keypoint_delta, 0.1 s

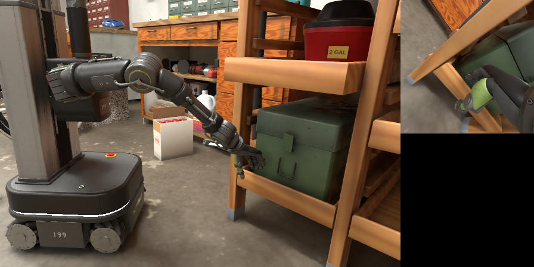R 185 415 894, 23 97 -5, 70 -13 70, 61, tips 16 12 113, 25 89 113, 6 89 114, -11 90 111, -28 88 95. Camera 511, 1 30 96, 100 -2 0

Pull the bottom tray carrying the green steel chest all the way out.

R508501509498500494505500500t500500500i500500500m500500500r500500500l500500500
